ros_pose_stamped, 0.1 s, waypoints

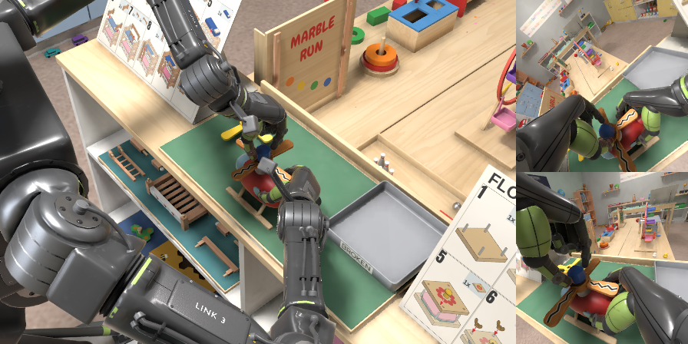R 450 -31 77, -19 71 -68, 96 28 2, 44, tips 15 18 124, 21 77 126, 4 77 126, -12 72 122, -27 73 109. L 447 1 154, -1 1 -100, -100 -6 1, 19, tips 16 -23 125, 15 -68 125, 7 -45 63, -10 -43 56, -22 -41 51. Base. Camera 17 -716 994, 34 59 -73, 87 -50 0
right_pose: {position: {x: 0.4498, y: -0.0308, z: 0.0767}, orientation: {x: -0.547, y: -0.736, z: -0.248, w: 0.313}}
right_gripper: {position: 0.0438}
right_thumb: {thumb_x: 0.0154, thumb_y: 0.0184, thumb_z: 0.1239}
right_index: {index_x: 0.0207, index_y: 0.0775, index_z: 0.1255}
right_middle: {middle_x: 0.0039, middle_y: 0.0769, middle_z: 0.1255}
right_ring: {ring_x: -0.0121, ring_y: 0.0717, ring_z: 0.1217}
right_little: {little_x: -0.0274, little_y: 0.0730, little_z: 0.1093}
left_pose: {position: {x: 0.4471, y: 0.0009, z: 0.1543}, orientation: {x: 0.727, y: -0.687, z: -0.005, w: 0.001}}
left_gripper: {position: 0.0187}
left_thumb: {thumb_x: 0.0161, thumb_y: -0.0231, thumb_z: 0.1246}
left_index: {index_x: 0.0150, index_y: -0.0684, index_z: 0.1252}
left_middle: {middle_x: 0.0067, middle_y: -0.0452, middle_z: 0.0626}
left_ring: {ring_x: -0.0099, ring_y: -0.0429, ring_z: 0.0557}
left_little: {little_x: -0.0217, little_y: -0.0414, little_z: 0.0513}
base: {forward: 0.0000, left: 0.0000, turn_left: 0.000}

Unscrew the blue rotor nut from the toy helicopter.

right_pose: {position: {x: 0.4479, y: -0.0313, z: 0.0708}, orientation: {x: -0.547, y: -0.735, z: -0.247, w: 0.316}}
right_gripper: {position: 0.0294}
right_thumb: {thumb_x: 0.0126, thumb_y: 0.0520, thumb_z: 0.1132}
right_index: {index_x: 0.0200, index_y: 0.0581, index_z: 0.1213}
right_middle: {middle_x: 0.0047, middle_y: 0.0660, middle_z: 0.1231}
right_ring: {ring_x: -0.0117, ring_y: 0.0673, ring_z: 0.1207}
right_little: {little_x: -0.0273, little_y: 0.0729, little_z: 0.1093}
left_pose: {position: {x: 0.4471, y: 0.0014, z: 0.1544}, orientation: {x: 0.400, y: -0.916, z: -0.005, w: 0.004}}
left_gripper: {position: 0.0190}
left_thumb: {thumb_x: 0.0158, thumb_y: -0.0231, thumb_z: 0.1245}
left_index: {index_x: 0.0150, index_y: -0.0690, index_z: 0.1252}
left_middle: {middle_x: 0.0067, middle_y: -0.0445, middle_z: 0.0634}
left_ring: {ring_x: -0.0099, ring_y: -0.0429, ring_z: 0.0567}
left_little: {little_x: -0.0212, little_y: -0.0406, little_z: 0.0523}
base: {forward: -0.0001, left: 0.0001, turn_left: 0.000}
